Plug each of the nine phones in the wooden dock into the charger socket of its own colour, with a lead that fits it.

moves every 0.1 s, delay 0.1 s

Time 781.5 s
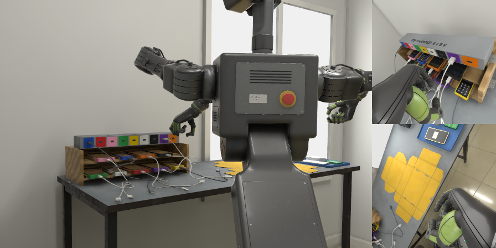C503 R658511641409541490528577558009t517530607i518564608m506544574r490540566l479539559e692476554 L503535633500598521600501498015t517474607i517432608m506457574r490460566l479461560e469459589

L514504491504529498500
L514505492504529498500
L514506492503529498500
L514506492503529498500e485501489
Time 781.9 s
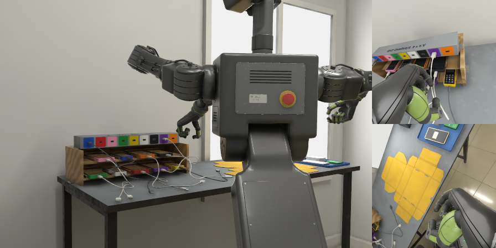C503 R658511641409541490528577558009t517530607i518564608m506544574r490540566l479539559e692476554 L510537630512596524589500454015t517474607i517432608m506457574r490460566l479461560e463458585

L513506492502529497500e481502486
L514507492501529496500e477513485
L514506492501529495500e472520482
L513506493501529495500e472523480
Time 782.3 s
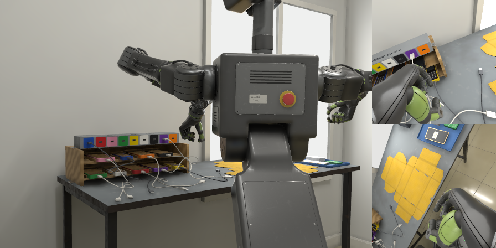C503 R658511641409541490528577558009t517530607i518564608m506544574r490540566l479539559e692476554 L518541626528594517556498417015t517474607i517432608m506457574r490460566l479461560e452464577

L513506494501529495500e477522481
L514507493501529495500e480521482
L514507493501529495500e486519485
L514507494501528496500e489514489
